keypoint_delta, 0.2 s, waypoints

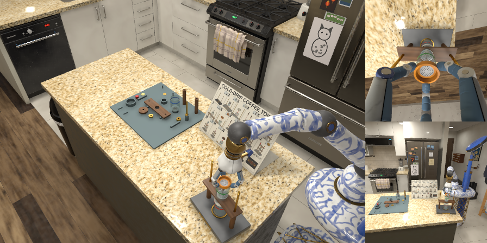R 156 917 653, -10 99 -4, 2 -3 -100, 49, tips 0 -31 146, 29 17 146, -28 17 146. Base. Camera 1163, 0 68 73, 100 0 0

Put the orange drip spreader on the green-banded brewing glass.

R499505501500500485499501514t500508498i490494497m511494497 B500500500
